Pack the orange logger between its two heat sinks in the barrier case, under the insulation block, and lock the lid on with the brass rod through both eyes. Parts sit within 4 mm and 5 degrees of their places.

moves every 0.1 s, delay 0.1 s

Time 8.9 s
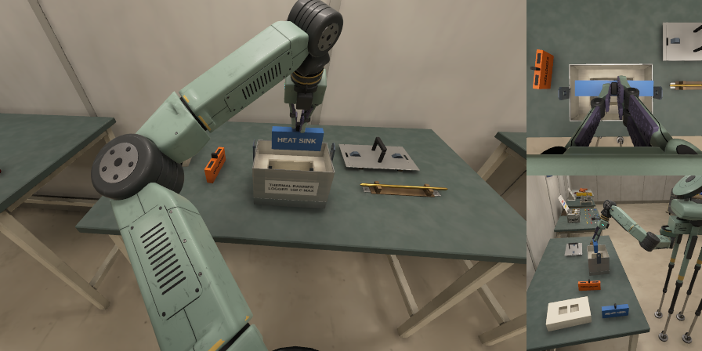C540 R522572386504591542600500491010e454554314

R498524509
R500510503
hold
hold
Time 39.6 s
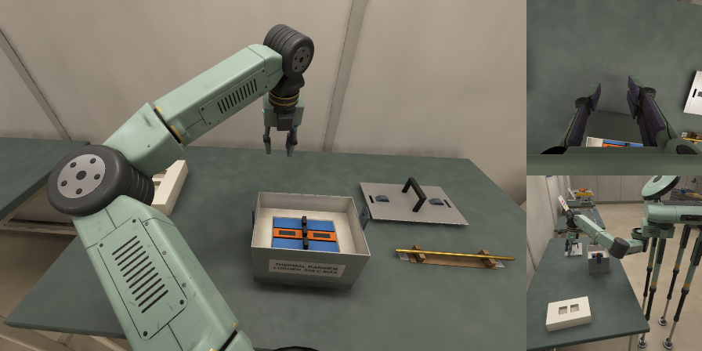C540 R508582375499597525599499511044e445554306

R455508504499480500500
R453508504499479500500
R455508503499480500500
R455508503499480499500e489492481
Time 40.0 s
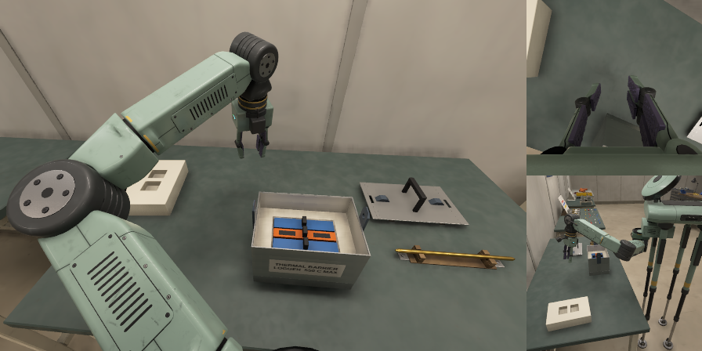C540 R489585377493597522592498538044e438555299

R454509504499480499500e490490481
R454508504499480500500e492495485
R455508504499480500500
R455508503500480500500
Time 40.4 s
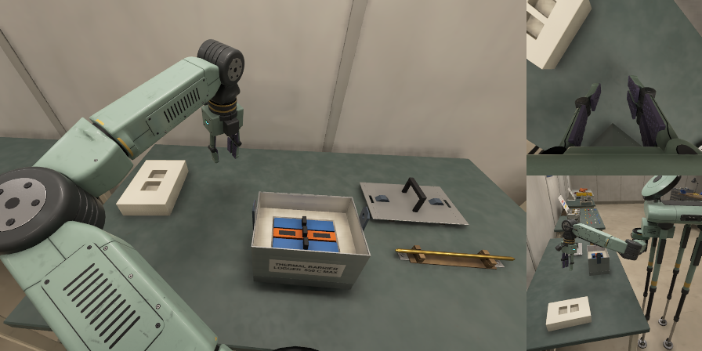C540 R470589378488598518577498563044e434553293

R455508503500480500500
R454508503499480500500
R456508504499480499500
R456508503499480499500
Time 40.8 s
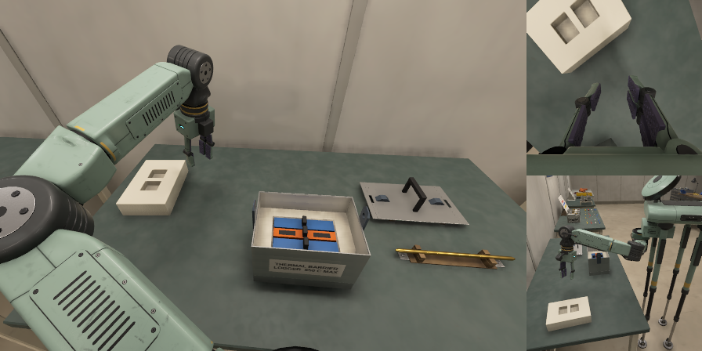C540 R451592380485598512556498583044e432554290

R454509503499480500500
R454509503499480500500
R454510504500480500500
R455510504500480500500
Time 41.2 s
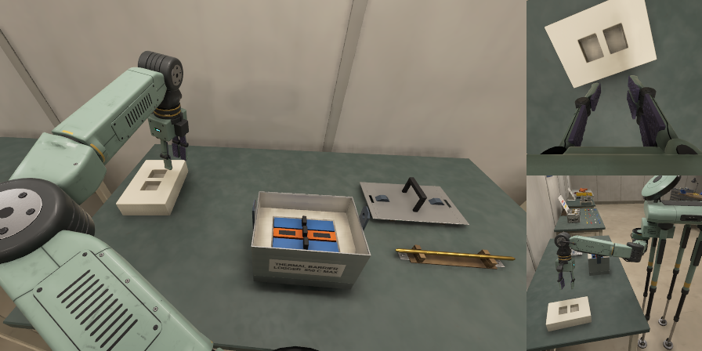C540 R430596381483598506527499596044e431556290

R456512503499480500500
R460515503499482500500
R472518502500487501500
R487518501500494501500
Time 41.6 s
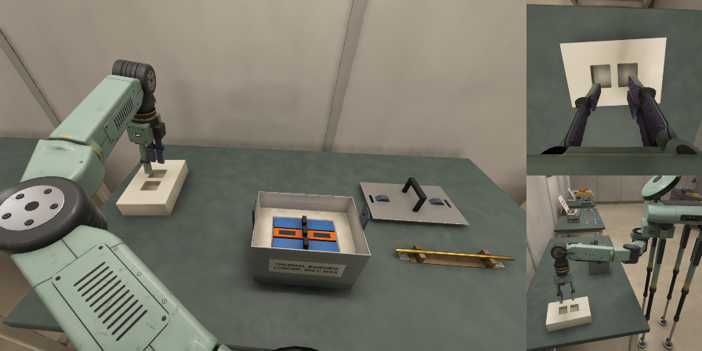C540 R415601382483599500504500600044e433558293

R497512501
hold
hold
hold
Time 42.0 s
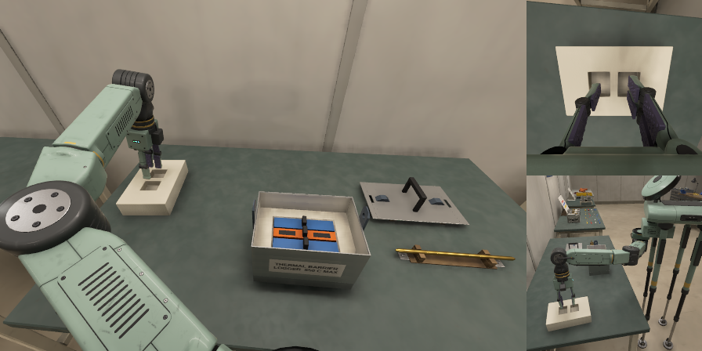C540 R413605383483598500501500600044e433560294

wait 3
R500506500
R500513500
R500519500
R500521500
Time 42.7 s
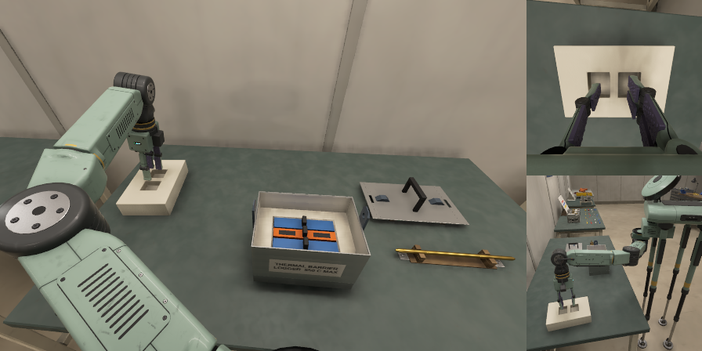C540 R413608383482598500501500600044e432561294

R501518500
R500515500
R500508500
hold
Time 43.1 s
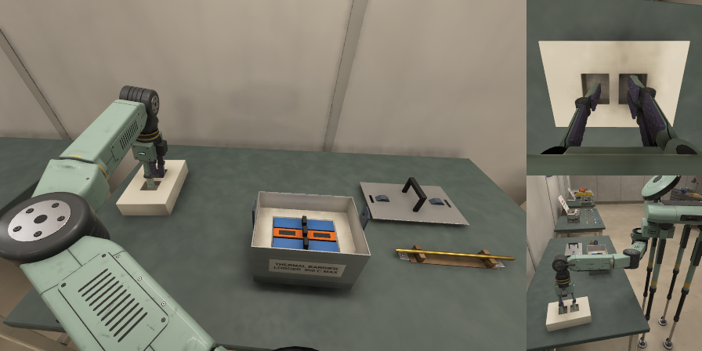C540 R413615383482598500501500600044e431565293

R500500500
R500500500500500500460
R500500500500500500460
R500500500500500500460
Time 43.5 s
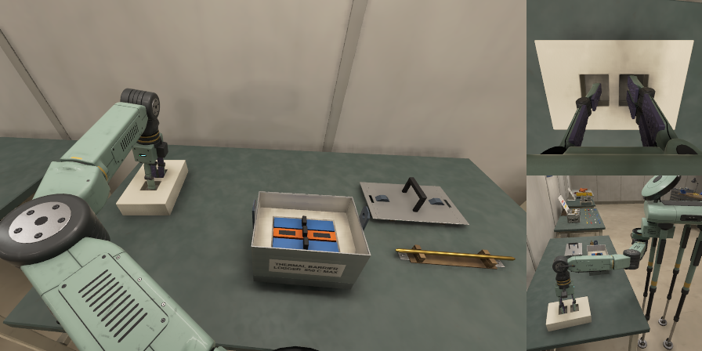C540 R413616383482598500501500600040e431565293

R500500500500500500464
hold
hold
hold
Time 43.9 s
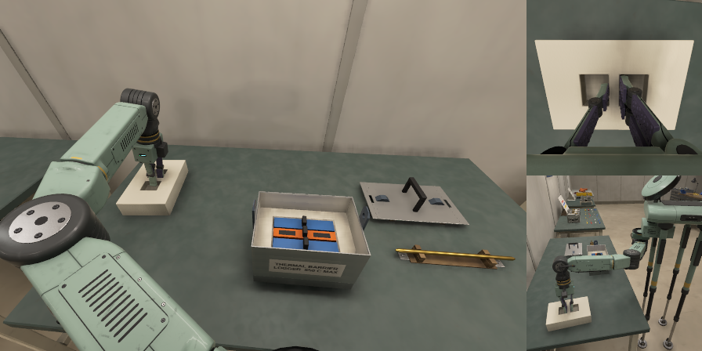C540 R413616383482598500501500600016e431565293

hold
hold
hold
R501492499
R504483497500502500500
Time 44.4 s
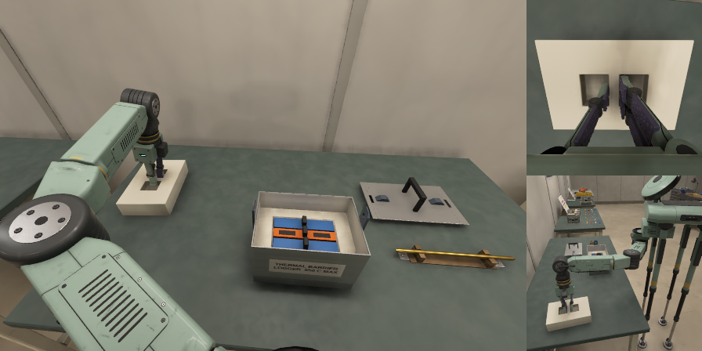C540 R413616383482598500501500600016e431565293

R516471491501507500500
R529464485501512500500
R539462480500516500500e492484479
R542465478499518500500
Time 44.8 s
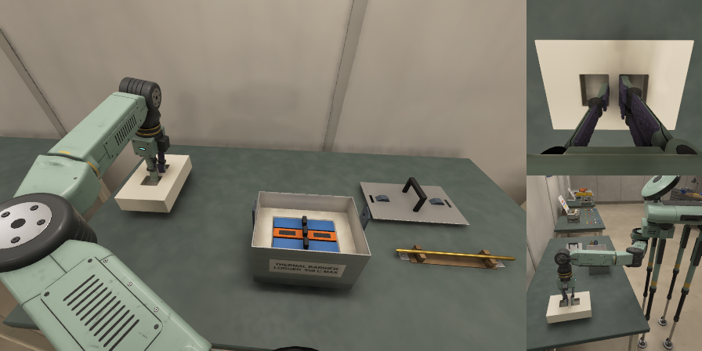C540 R419607379482598502510499599016e429560288

R543467476499519500500
R542468476499519499500
R544467476499519499500
R544466477500519499500
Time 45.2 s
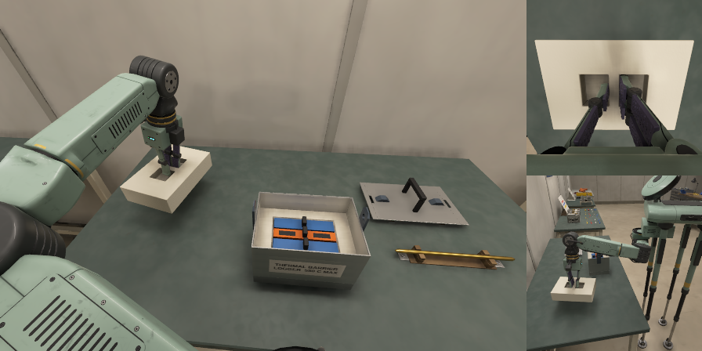C540 R436594370483598506535500593016e427555280

R544467477500519500500
R544467477500519500500
R544467477499518500500
R544467477499519500500
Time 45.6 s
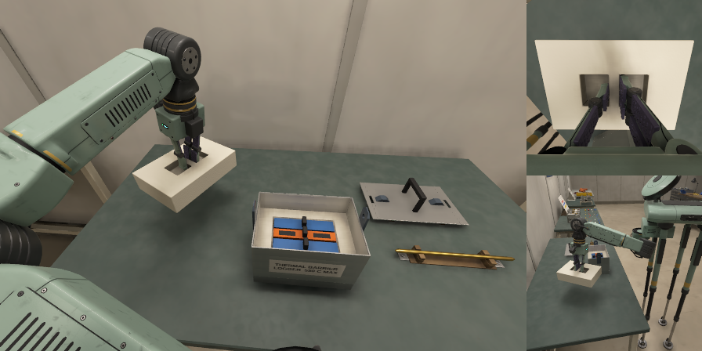C540 R454581360485598511559500581016e427549276

R545468476500519499500
R545470476500519499500e505493504
R546474475500520499500e505499511
R546479476499520500500e506499513
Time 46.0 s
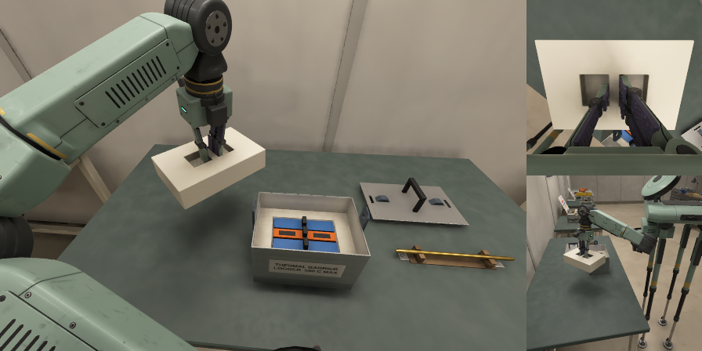C540 R472569351489598514578500562016e429544275

R547485475499520500500
R547489475499520500500
R546495475500520500500
R547498475500521499500
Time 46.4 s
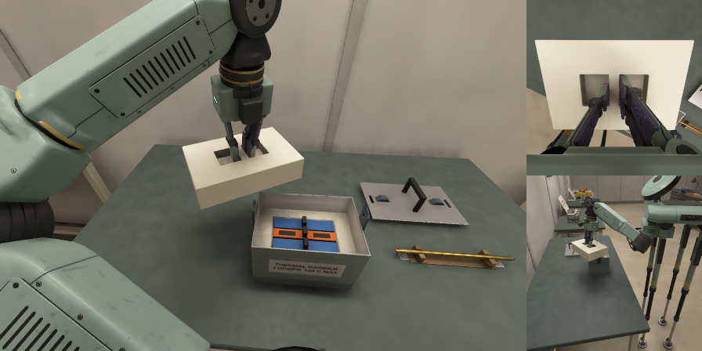C540 R491562340492598516593501538016e432542280

R546501476500520499500
R547503475499520499500
R546506475499520500500
R544509476500519500500
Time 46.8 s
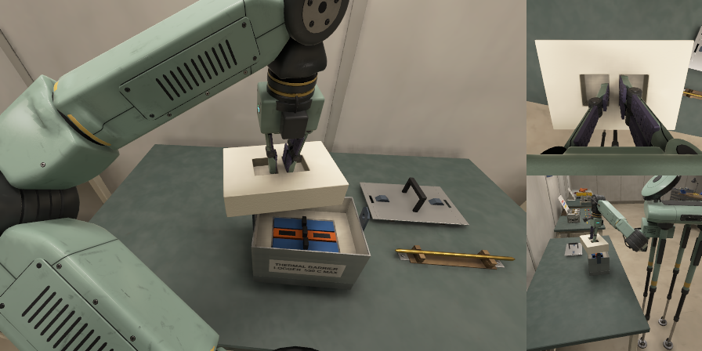C540 R510563330497598518599501510016e436541286

R530519484500513499500
R515529493500506499500e499516512
R504530498499502499500e495518507
R501523500
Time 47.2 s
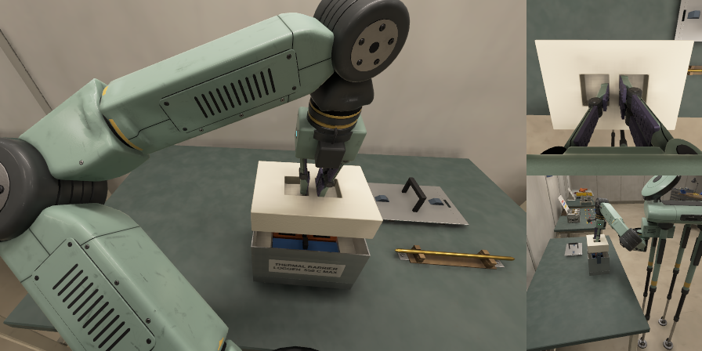C540 R522571324501598518600501491016e439542293

R501511499
hold
R500498500
hold
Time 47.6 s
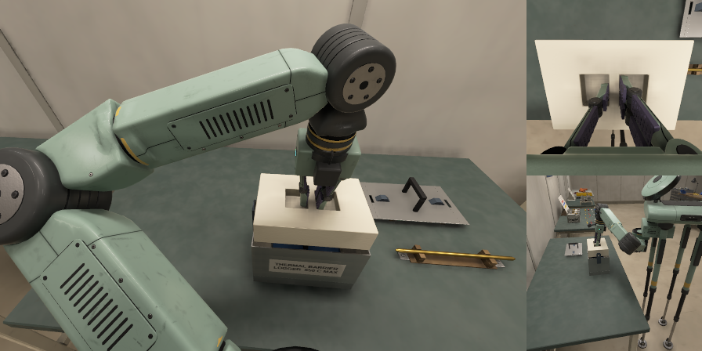C540 R523578323501599517600500491016e438545294

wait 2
R500503499501500500500
R500507499501500499500
R499511499501500499500
R499512500
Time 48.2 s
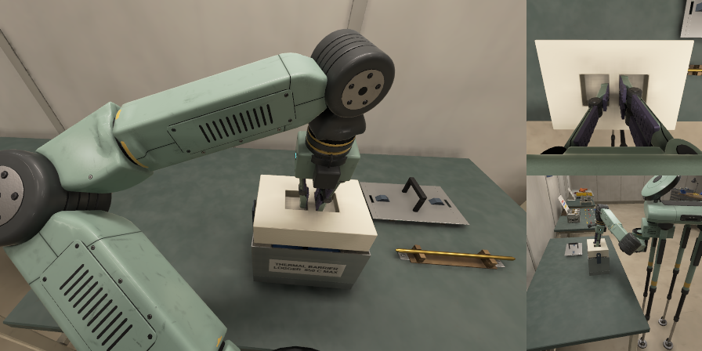C540 R522579323501598518600500491016e437546293

R500516500
R500519500
R500520499
R500518499
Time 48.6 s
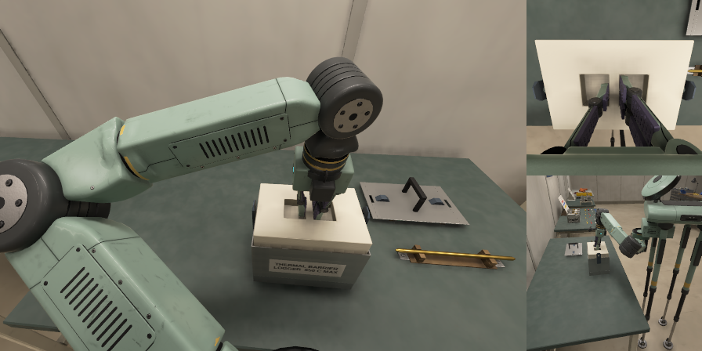C540 R522587323502598518600500491016e436550293

R500513499
R500509500
hold
hold
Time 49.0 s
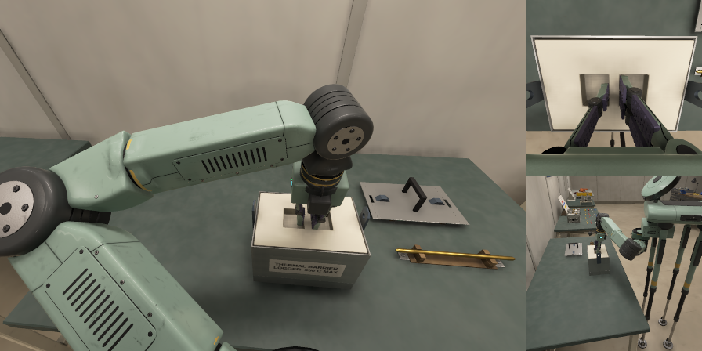C540 R522593323502598518600500491016e435553294

hold
hold
R500500500500500500514
hold
hold
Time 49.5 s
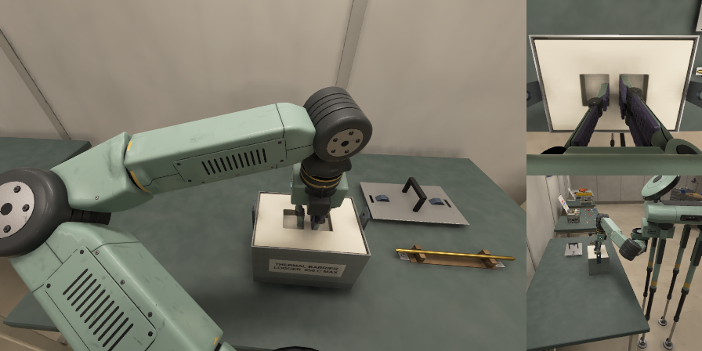C540 R522593323502598518600500491016e435553294

hold
hold
hold
R500499500500500500510
R500495500
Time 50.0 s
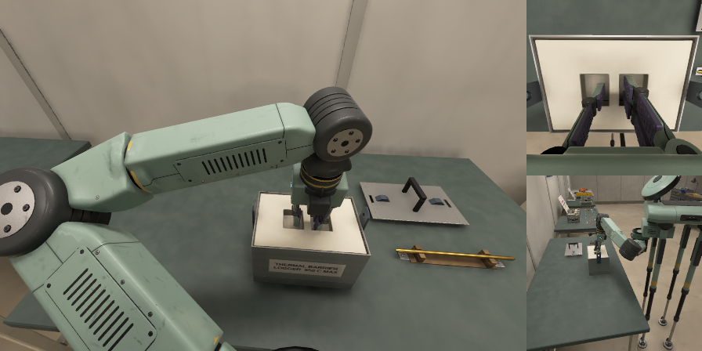C540 R522593323502598518600500491030e435553294

R500488500
R500478500
R500471500
R500474500
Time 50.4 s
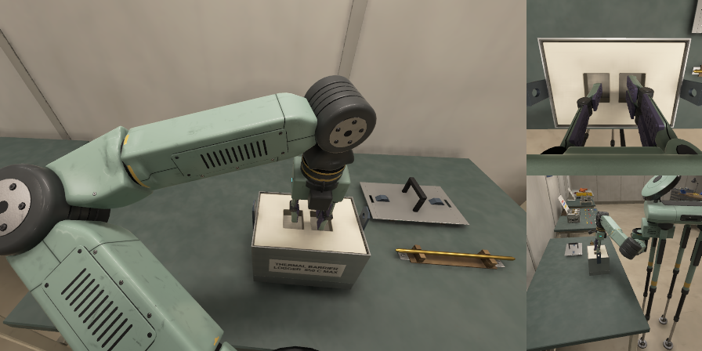C540 R522589323502598518600500491040e435551293

R500482500
R500491500
hold
hold
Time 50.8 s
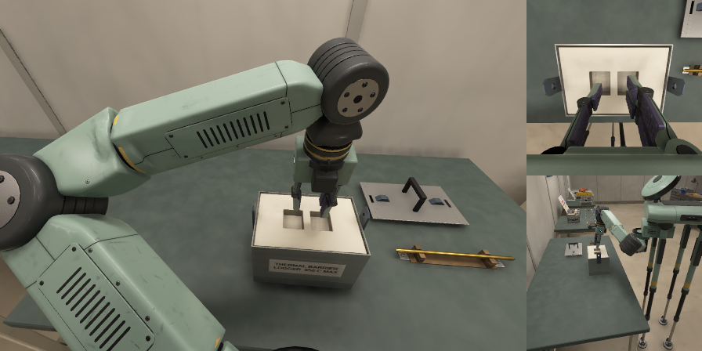C540 R522580323502598518600499491040e437547293

B499499500
B498497500
B495492500
B491486500
B486480500
